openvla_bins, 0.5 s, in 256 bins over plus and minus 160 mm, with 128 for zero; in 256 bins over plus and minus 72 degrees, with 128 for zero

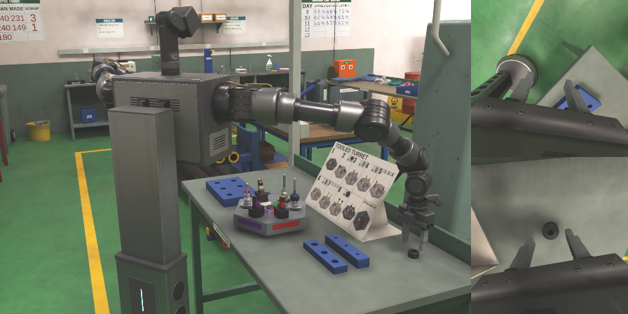R 592 283 1524, 3 96 27, 49 22 -84, 58. L -345 -53 2135, 2 96 27, 71 -21 67, 58. Base. Camera 751, -2 -96 -27

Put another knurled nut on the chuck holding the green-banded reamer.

129 148 133 128 127 129 135 128 128 128 128 128 128 133 128 128 128
